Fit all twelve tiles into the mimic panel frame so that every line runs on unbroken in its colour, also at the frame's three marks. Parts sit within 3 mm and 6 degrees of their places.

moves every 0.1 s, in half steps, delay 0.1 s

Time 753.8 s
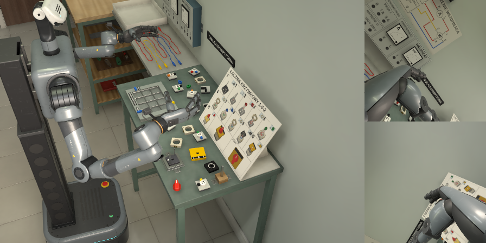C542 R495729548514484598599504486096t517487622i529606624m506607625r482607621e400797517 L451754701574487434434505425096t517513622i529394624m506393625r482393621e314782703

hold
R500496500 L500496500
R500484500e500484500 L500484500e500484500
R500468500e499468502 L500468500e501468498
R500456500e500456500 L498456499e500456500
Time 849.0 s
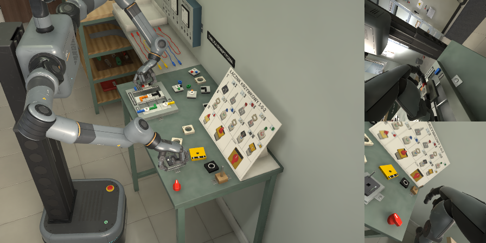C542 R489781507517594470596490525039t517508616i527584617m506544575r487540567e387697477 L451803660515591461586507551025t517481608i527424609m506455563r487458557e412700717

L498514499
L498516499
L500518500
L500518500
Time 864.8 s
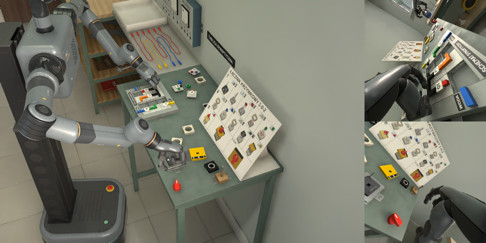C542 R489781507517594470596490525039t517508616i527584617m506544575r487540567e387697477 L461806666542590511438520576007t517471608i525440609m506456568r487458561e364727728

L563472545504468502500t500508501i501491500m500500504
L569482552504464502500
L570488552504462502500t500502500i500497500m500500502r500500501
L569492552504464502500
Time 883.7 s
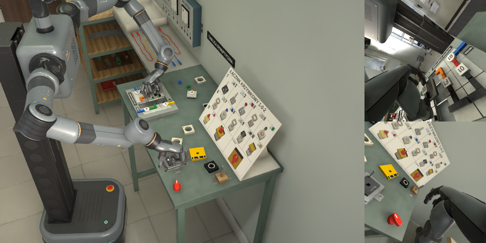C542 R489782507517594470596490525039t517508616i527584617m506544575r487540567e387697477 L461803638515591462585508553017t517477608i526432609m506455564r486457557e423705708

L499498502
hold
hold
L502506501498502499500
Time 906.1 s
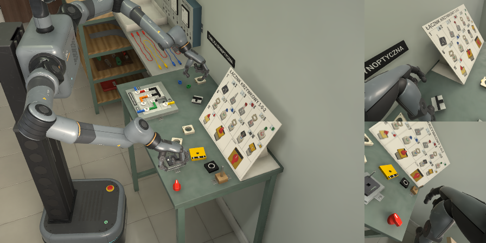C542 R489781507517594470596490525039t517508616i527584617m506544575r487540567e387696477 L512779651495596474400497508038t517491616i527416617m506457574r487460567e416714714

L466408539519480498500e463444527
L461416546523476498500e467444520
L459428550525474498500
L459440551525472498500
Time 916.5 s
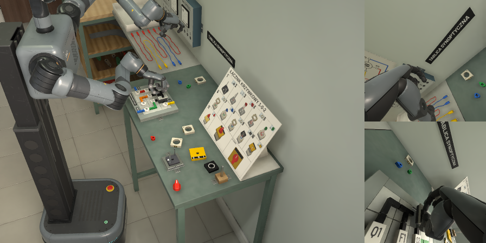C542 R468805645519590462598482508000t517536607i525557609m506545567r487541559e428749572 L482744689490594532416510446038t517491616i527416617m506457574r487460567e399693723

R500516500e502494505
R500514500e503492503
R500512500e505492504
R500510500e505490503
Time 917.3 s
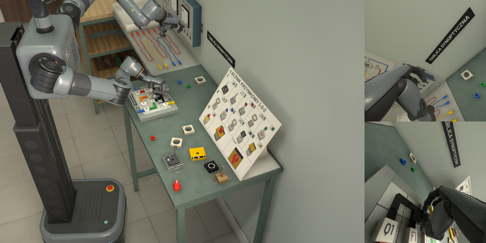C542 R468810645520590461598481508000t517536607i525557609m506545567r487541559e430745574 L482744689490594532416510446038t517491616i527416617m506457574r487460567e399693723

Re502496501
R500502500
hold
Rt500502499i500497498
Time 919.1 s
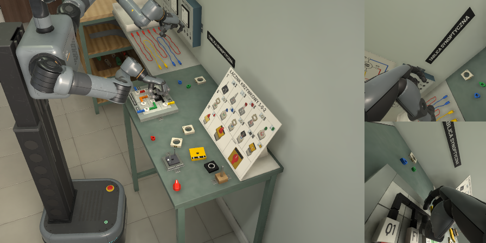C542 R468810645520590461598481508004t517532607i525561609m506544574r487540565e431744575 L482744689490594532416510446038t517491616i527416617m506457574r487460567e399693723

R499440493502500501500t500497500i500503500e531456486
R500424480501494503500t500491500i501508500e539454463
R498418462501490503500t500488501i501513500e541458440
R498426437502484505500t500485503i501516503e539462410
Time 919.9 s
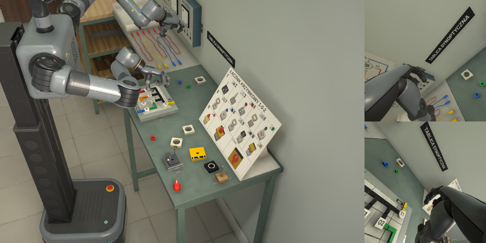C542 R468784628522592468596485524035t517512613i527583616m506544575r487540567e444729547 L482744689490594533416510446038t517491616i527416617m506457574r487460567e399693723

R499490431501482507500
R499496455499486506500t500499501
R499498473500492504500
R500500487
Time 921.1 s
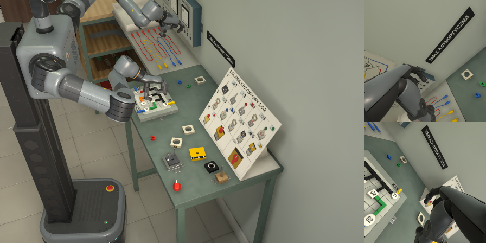C542 R467781611521594474592490539039t517509615i527584617m506544575r487540567e441723524 L482744689490594533416510446038t517491616i527416617m506457574r487460567e399693723

hold
hold
hold
hold
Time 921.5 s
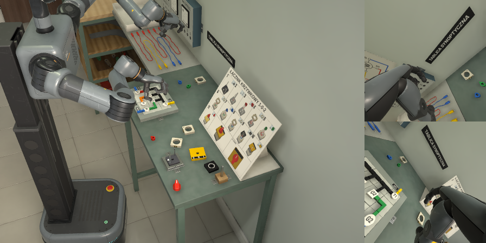C542 R467781611521594473592490539039t517509615i527584617m506544575r487540567e441723524 L482744689490594533416510446038t517491616i527416617m506457574r487460567e399693723

done
